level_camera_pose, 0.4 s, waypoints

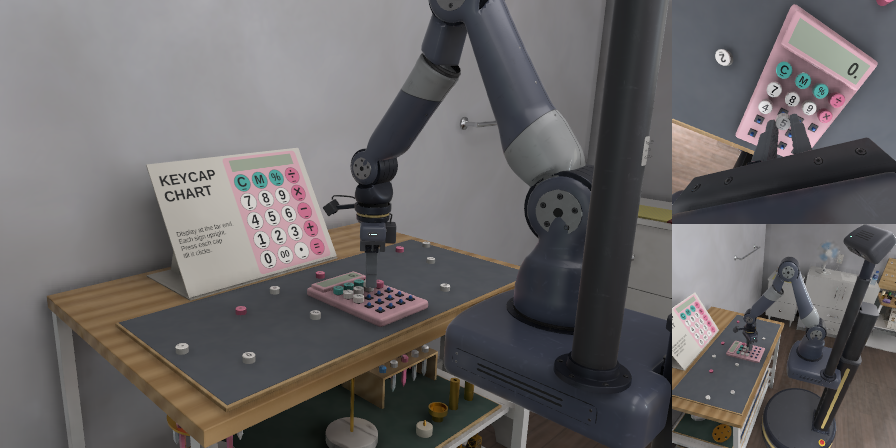R 72 405 1096, 0 100 0, 4 0 100, 20. Base. Camera 474, 0 26 97, 100 -1 0
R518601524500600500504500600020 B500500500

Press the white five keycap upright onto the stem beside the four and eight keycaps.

R518606524500600500504500600000
